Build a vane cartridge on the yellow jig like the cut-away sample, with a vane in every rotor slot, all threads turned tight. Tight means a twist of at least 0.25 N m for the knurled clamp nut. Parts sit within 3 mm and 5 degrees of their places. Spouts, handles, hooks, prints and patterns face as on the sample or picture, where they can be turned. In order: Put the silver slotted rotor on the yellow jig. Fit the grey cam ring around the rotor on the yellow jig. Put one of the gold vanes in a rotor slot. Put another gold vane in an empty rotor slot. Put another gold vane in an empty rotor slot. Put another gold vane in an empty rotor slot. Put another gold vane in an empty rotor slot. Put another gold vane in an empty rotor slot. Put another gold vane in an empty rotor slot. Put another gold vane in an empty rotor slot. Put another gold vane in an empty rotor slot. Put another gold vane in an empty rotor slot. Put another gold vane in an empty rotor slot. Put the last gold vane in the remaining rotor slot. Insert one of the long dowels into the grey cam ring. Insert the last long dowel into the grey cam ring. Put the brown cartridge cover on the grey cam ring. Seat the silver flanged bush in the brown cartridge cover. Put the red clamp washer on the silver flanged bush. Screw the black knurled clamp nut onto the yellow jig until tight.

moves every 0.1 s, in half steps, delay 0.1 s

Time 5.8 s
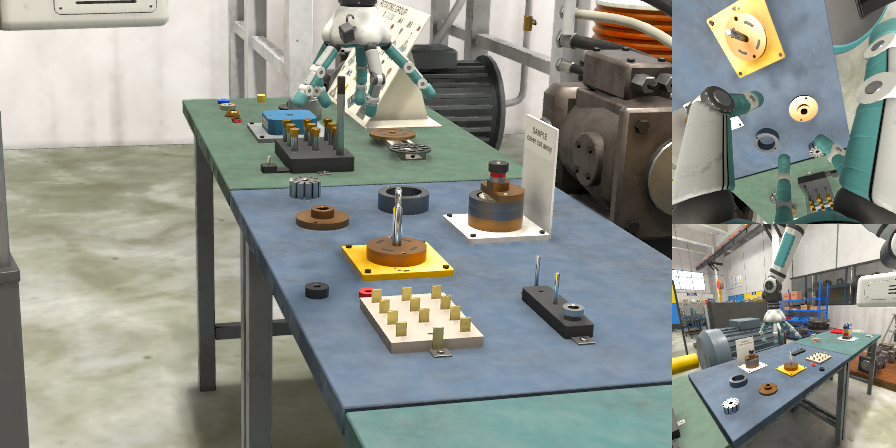C517 R510584684500600499456501590085t500449647i613463629m529541646r470541646l387463629e466437648

R484548591
R481548590503498499500
R477548588
R473550587
R471550586
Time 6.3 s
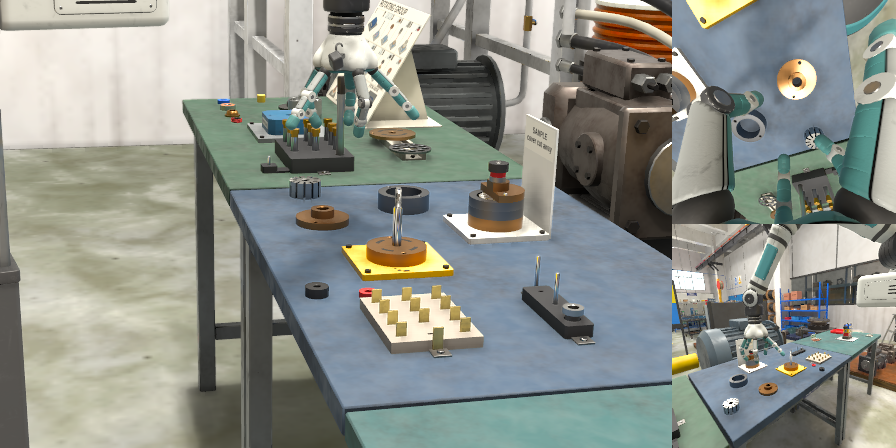C517 R505598710500600499455501589085t500449647i612464629m530541646r470541646l387464629e466453665

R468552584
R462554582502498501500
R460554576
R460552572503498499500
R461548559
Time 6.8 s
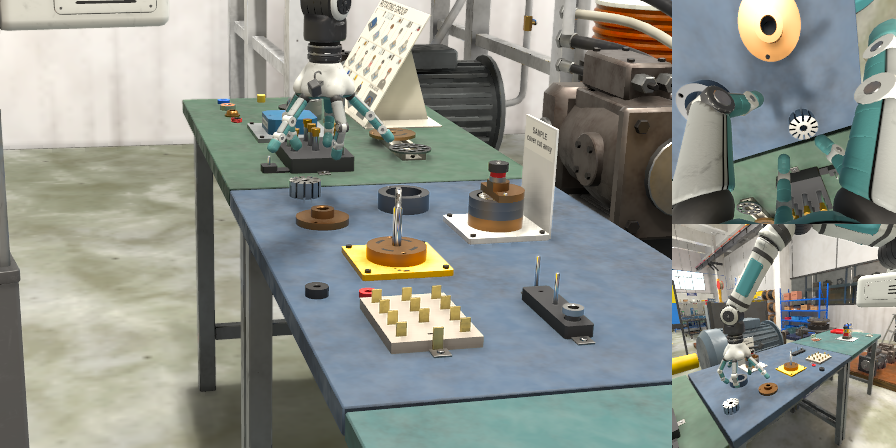C517 R496613734500600499454500589085t500449647i612464629m530541646r470541646l387464629e462472679

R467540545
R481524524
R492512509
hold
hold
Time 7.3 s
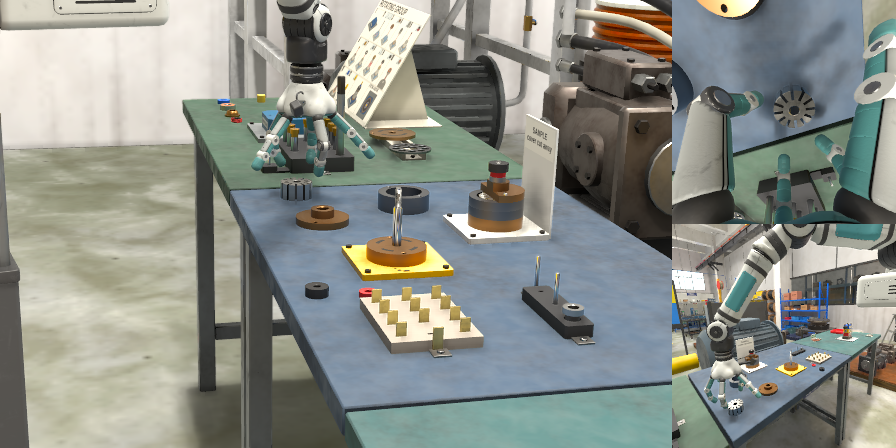C517 R489623745500600500454500589085t500449647i612464629m530541646r470541646l388464629e458483685

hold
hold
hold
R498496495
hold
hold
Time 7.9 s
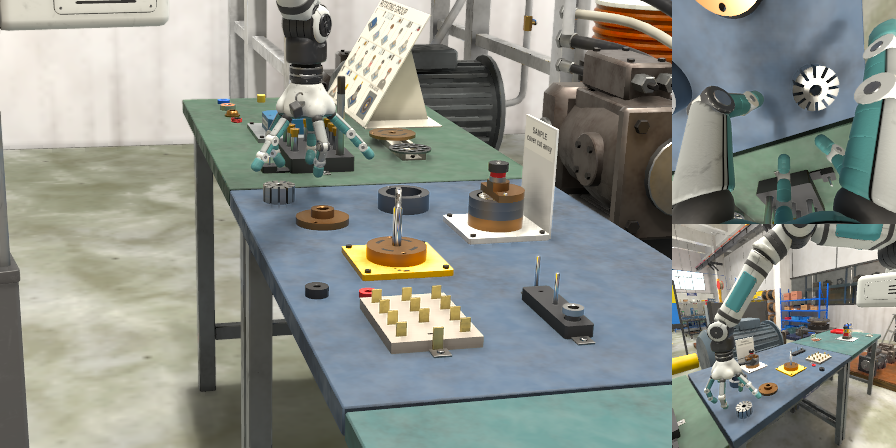C517 R489623744500600500454500589085t500449647i612464629m530541646r470541646l388464629e458483685

hold
R497496497500498500500
R494494493500494500500
R485490485500488500500
R474486475500478500500
R462486466500470500500
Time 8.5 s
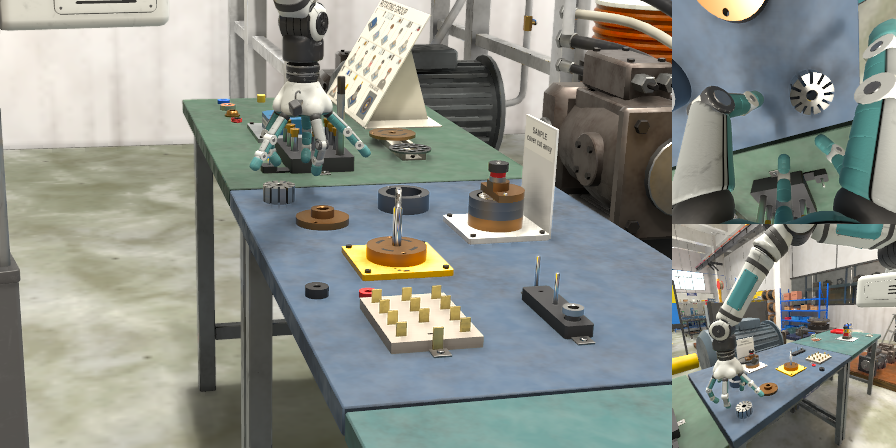C517 R487622742500600500448500585085t500449647i612464629m530541646r470541646l388464629e457481684

R457490464500464500500
R462500466500468500500
R472510475500478500500
R484512487500488500500
R494508493
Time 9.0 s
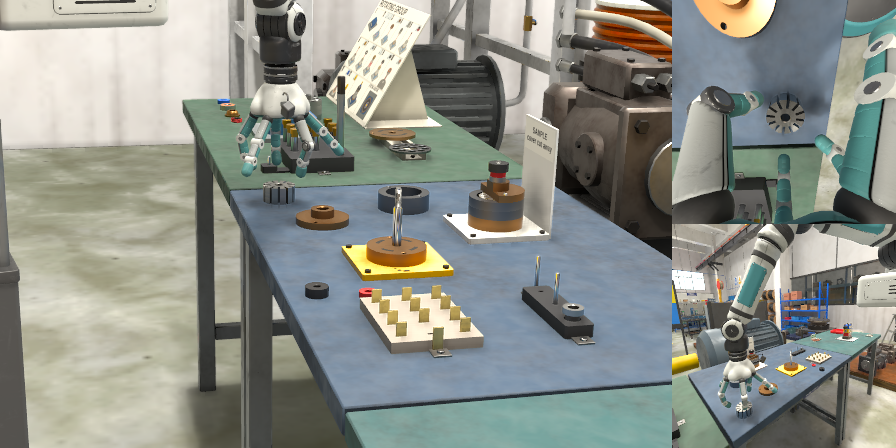C517 R478622735500600500427500568085t500449647i612464629m530541646r470541646l388464629e454474684

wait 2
R499498497
hold
Rt500502500m499499500r501499500
R499500497t500505500m497496500r503496500
R499504497t500505500
R498516499t500505500m497496500r503496500
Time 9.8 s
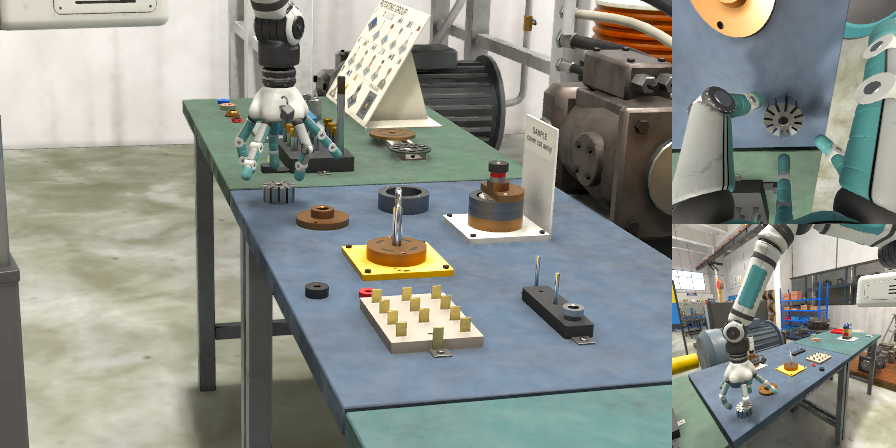C517 R478623735500600500427500568082t500451647i612464629m529540646r471540646l388464629e454475684

R500526500t500505500m497496500r503496500
R501530498t500506500m497496500r503496500
R499528497t500506500m497496500r503496500
R499520497t500506500m497496500r503496500
R499508497t500506500m497496500r503496500
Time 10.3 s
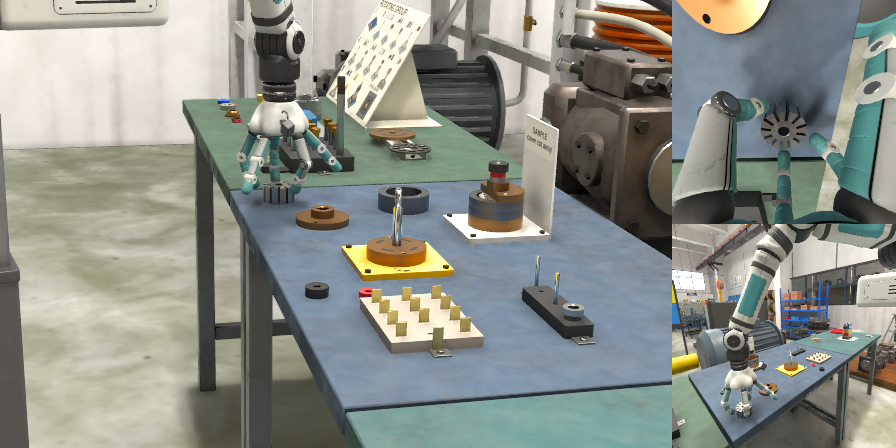C517 R478630735500600500427500568066t500460647i612464629m524534646r476534646l388464629e454481686

R499502497t500506500m497496500r503496500
Rt500506500m497496500r503496500
Rt500500499m497496500r501499500
Rt500506498m498497499r502497499
R499498497t500516493i496501504m493490495r507489495l504501504
Rt500525488i494502505m488484491r512483491l506502505
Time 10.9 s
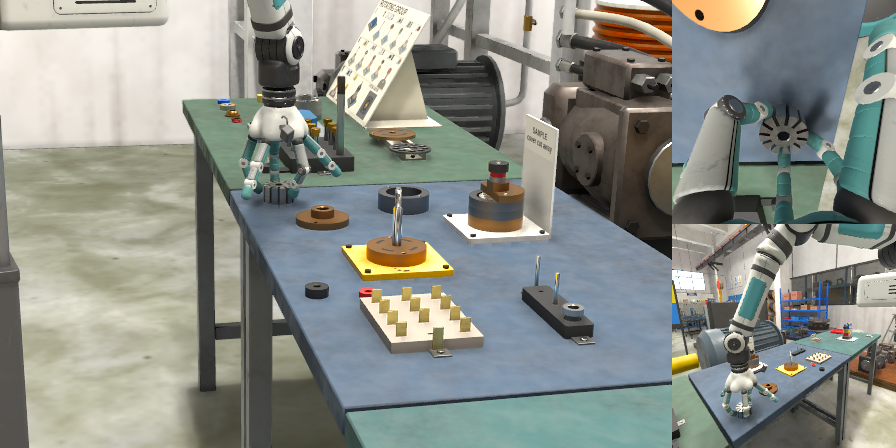C517 R478632735500600500427500568056t500465647i612464629m521529647r478530647l388464629e454482686

Rt500527486i494502505m487482490r514481490l506502505
Rt500526487i494502505l506502505
R499492497i494502505l506502505
R499488497t500525488i494502505l506502505
R499478497i494502504l506502504
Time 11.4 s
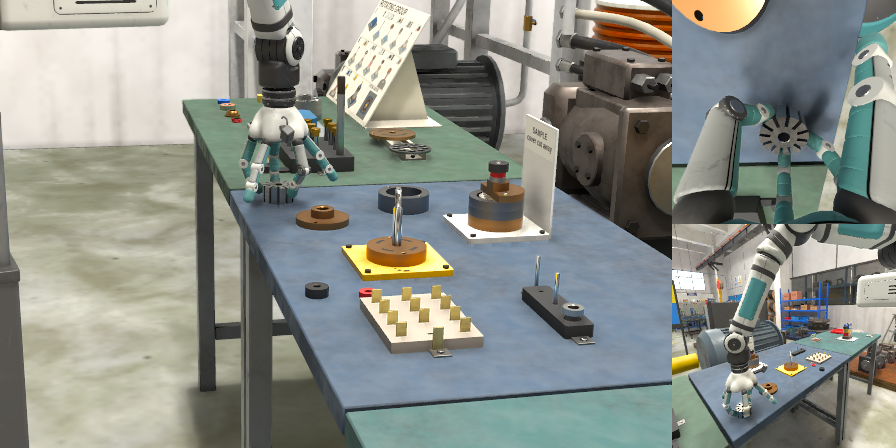C517 R478632735500600500427500568053t500468646i605466636m520528646r479529646l395466636e454482686

R499472497
R500472500
R498482499i496501502l504501502
R499490497i495502503l505502503
hold
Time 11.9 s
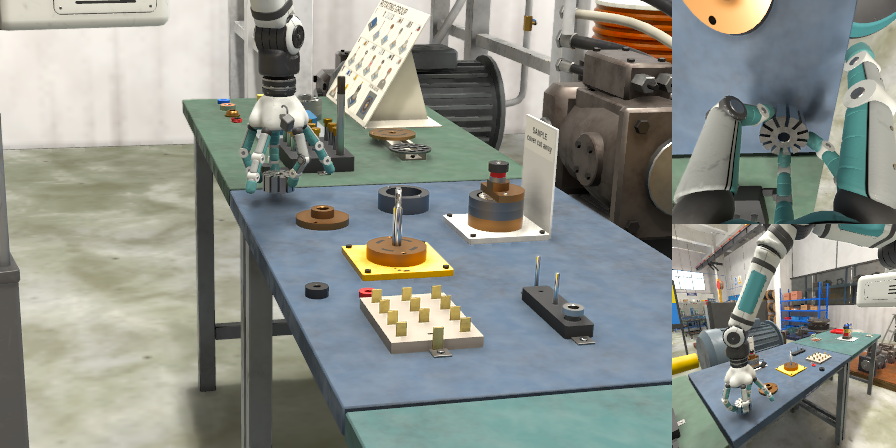C517 R478627735500600500427500568053t500468646i598468641m520528646r479529646l402468641e454478685

Ri496501502l504501502
hold
hold
R501494492i497501501m487482491l503501501
R505490485500498500500
R517482466
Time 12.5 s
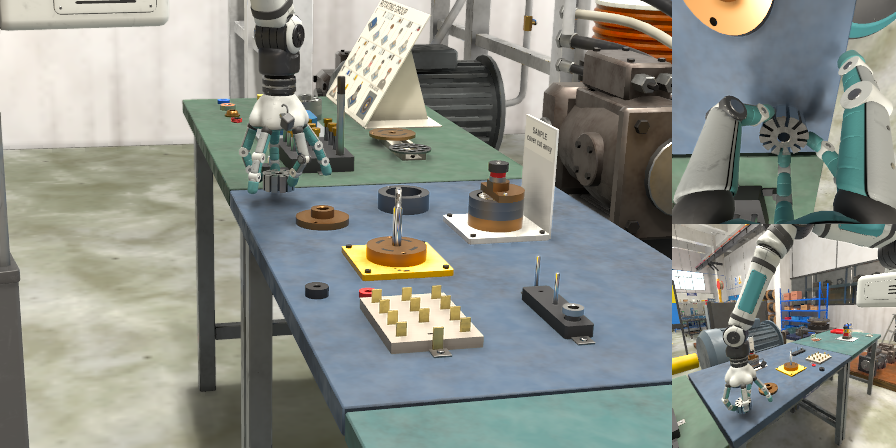C517 R478627734500600500427500568053t500468646i591470644m520528646r479529646l409470644e454477685

R529472447500496500500
R539464425500496500500
R546460413500496500500
R549458408500494500500
R551458407500494500500
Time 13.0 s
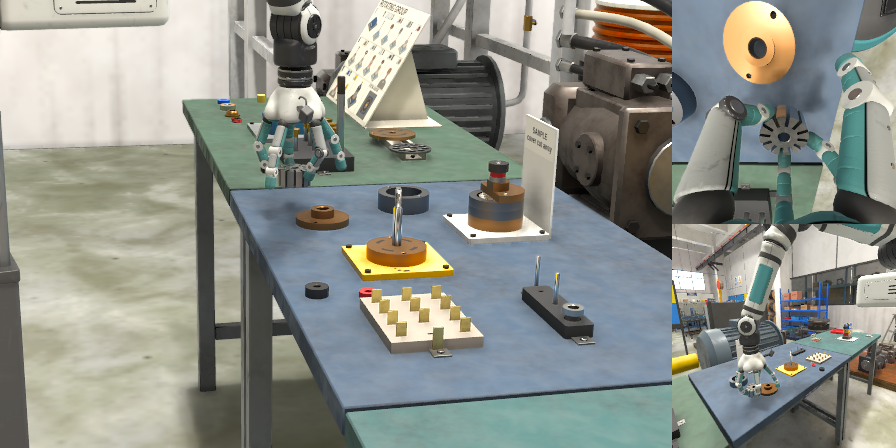C517 R487620719500600500424500565053t500468646i589471645m520528646r479529646l411471645e461467678

R551458407498494499500
R550460406498494499500
R550460406498494499500
R552460405500496500500
R552462405500496500500
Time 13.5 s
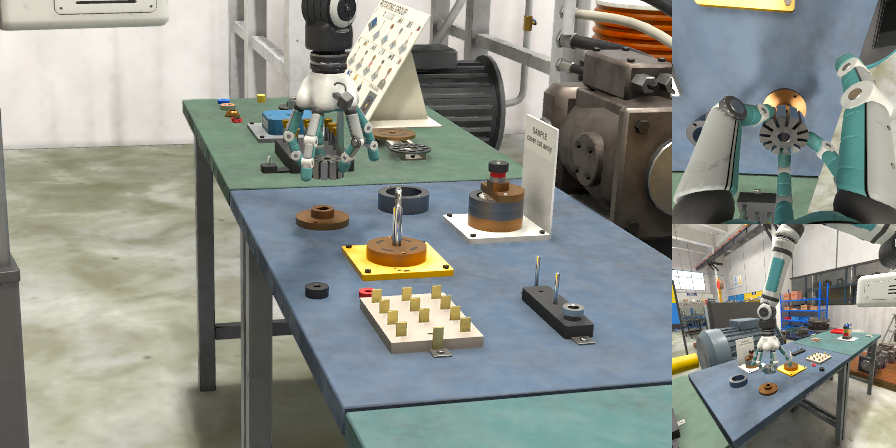C517 R501609694500600500421500561053t500468646i589471645m520528646r479529646l411471645e470454662

R550464404498494499500
R552464405498494499500
R552466405500494500500
R550472404500494500500
R550478406498494499500
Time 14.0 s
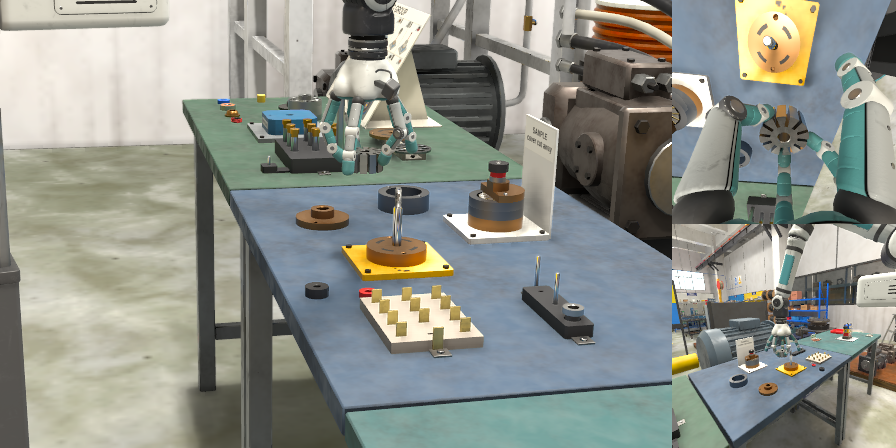C517 R515600668500600501418500557053t500468646i589471645m520528646r479529646l411471645e478446644

R546488420498496499500
R536500437498496499500
R519508462
R505508485t500524488m486482490r513480490
R500502496
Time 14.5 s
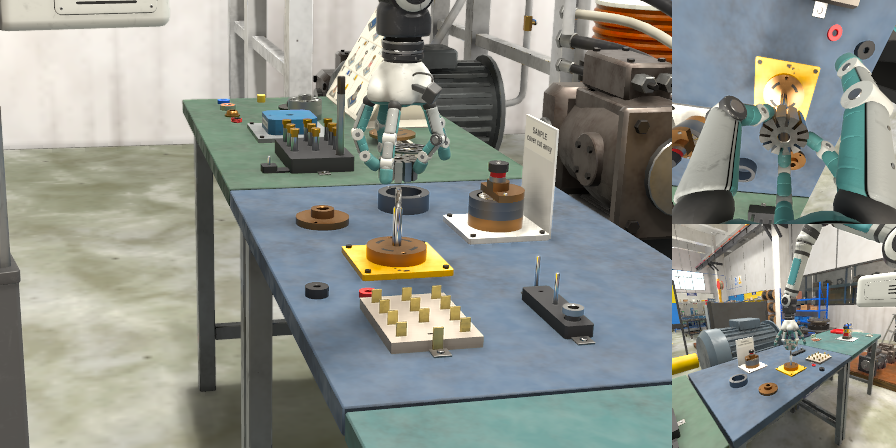C517 R526599649500600500415500553053t500468646i589471645m520528646r479529646l411471645e483445633

hold
hold
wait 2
R498498499
hold
hold
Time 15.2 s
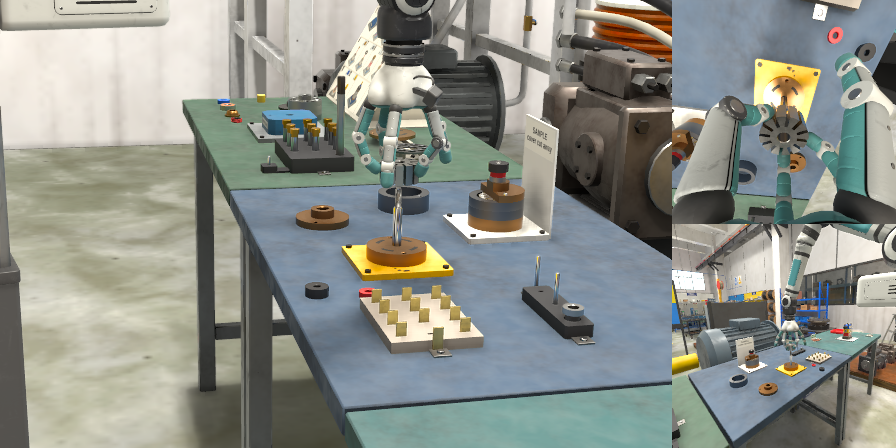C517 R526600649500600499415500553053t500468646i589471645m520528646r479529646l411471645e483446633

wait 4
R498500499
R499504497
R499514497
R499522497502498501500
R499530497
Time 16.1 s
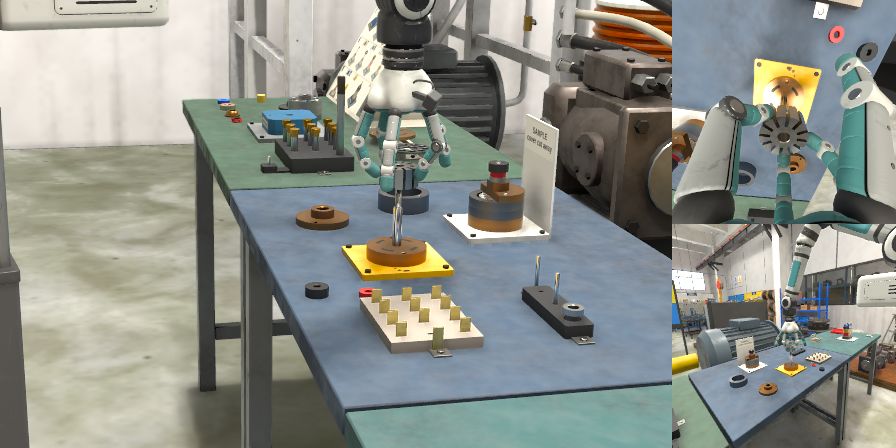C517 R526602649500600499415500553052t500468646i589471645m520528646r479529646l411471645e484448633

R499536497
R499542497
R499546497
R499546497
R498546499
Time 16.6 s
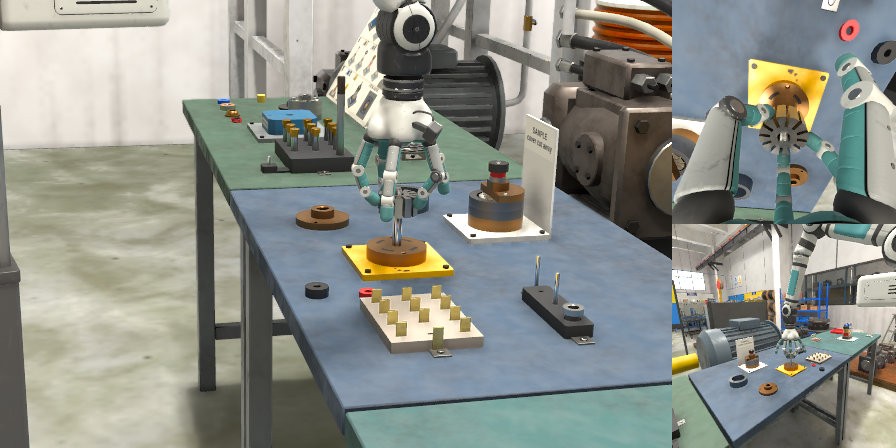C517 R526614649500600500415500552052t500468646i589471645m520528646r479529646l411471645e490457635

R498540499
R499532497
R499520497
R498508499t500524489r515481490
R498500499
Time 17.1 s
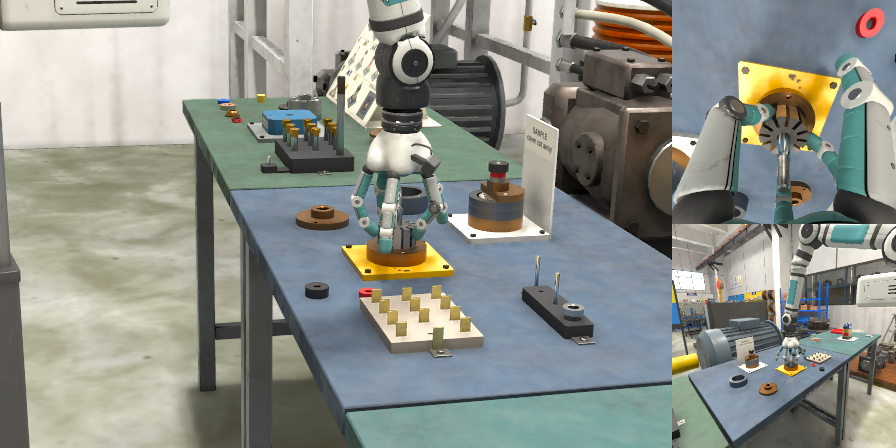C517 R526624649500600500415500552052t500468646i589471645m520528646r479529646l411471645e494466636

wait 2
R499498497t500512495m493490496r508490496
Rt500500499m499500500r500499500
Rt500499500m500501500r499500500
R499496497m500501500r500501500
R499492497t500500499r500501500
R498486499t500500499m500501500r500501500
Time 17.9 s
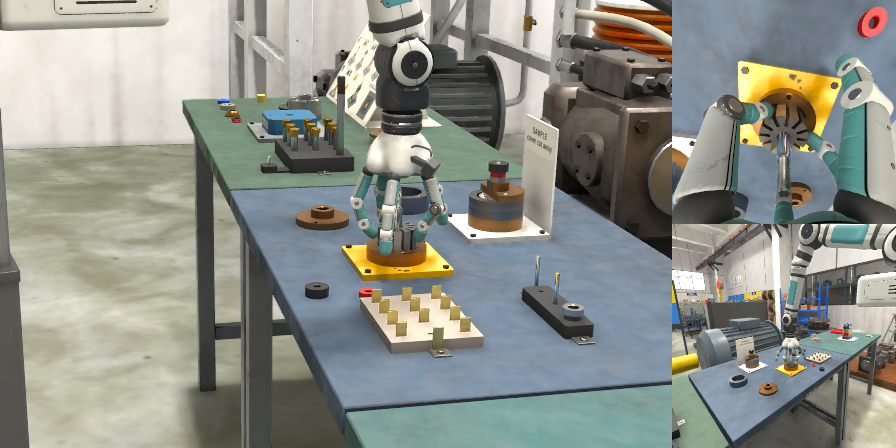C517 R526624649500600500415500552057t500465647i589471645m521530646r478531646l411471645e494466636

R498466499t500495500i502500499m503504500r497503500l498500499
R498444504t500489501i512496494m506507500r495507500l488496494
R500428520t500487500i513496492m507509500r493509500l487496492
R503426543t500488500i513496492m508509500r493510500l487496492
R505444570t500489500i512496491m507509500r493510500l488496491
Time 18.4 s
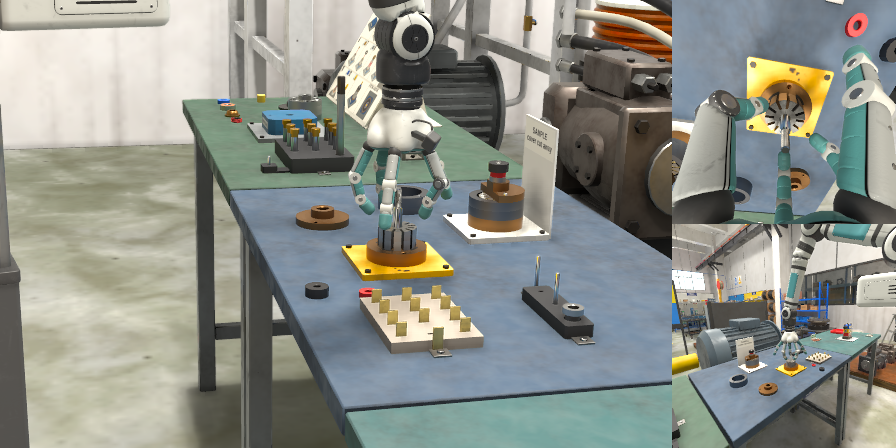C517 R526613651500600500415500553074t500455647i598468640m526536646r473537647l402468640e489457636

R507466590t500490500i510497492m507509500r493510500l490497492
R507486599500500500500t500489500i507498494m507510500r493509500l493498494
R508500602t500491500m506508500r494508500
R506510601i502499498r497504500l498499498
R507514599
